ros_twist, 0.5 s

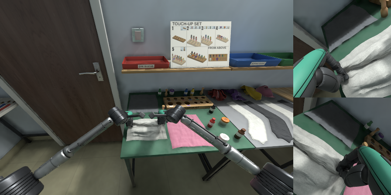R 552 -84 803, 0 9 -100, 99 11 1, 0, tips 14 51 119, 22 54 125, 4 57 126, -12 50 119, -28 51 109. L 545 97 800, 1 -8 -100, -100 -3 0, 0, tips 11 -49 117, 20 -39 121, 5 -62 123, -12 -47 121, -28 -88 110. Base. Head 0 28. Camera 153 0 1298, 81 0 -59, 0 -100 0

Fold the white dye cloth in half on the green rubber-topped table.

right_twist: {linear: {x: 0.007, y: -0.001, z: 0.034}, angular: {x: 0.00, y: 0.02, z: 0.00}}
right_gripper: {position: 0.000}
right_thumb: {thumb_x: 0.000, thumb_y: 0.000, thumb_z: 0.000}
right_index: {index_x: 0.000, index_y: 0.000, index_z: 0.000}
right_middle: {middle_x: 0.000, middle_y: 0.000, middle_z: 0.000}
right_ring: {ring_x: 0.000, ring_y: 0.000, ring_z: 0.000}
right_little: {little_x: 0.000, little_y: 0.000, little_z: 0.000}
left_twist: {linear: {x: 0.007, y: 0.003, z: 0.036}, angular: {x: -0.02, y: 0.02, z: -0.02}}
left_gripper: {position: 0.001}
left_thumb: {thumb_x: 0.000, thumb_y: 0.000, thumb_z: 0.000}
left_index: {index_x: 0.000, index_y: 0.000, index_z: 0.000}
left_middle: {middle_x: 0.000, middle_y: 0.000, middle_z: 0.000}
left_ring: {ring_x: 0.000, ring_y: 0.000, ring_z: 0.000}
left_little: {little_x: 0.000, little_y: 0.000, little_z: 0.000}
cmd_vel: {linear: {x: 0.000, y: 0.000}, angular: {z: 0.000}}
head: {pan: 0.00, tilt: 0.00}
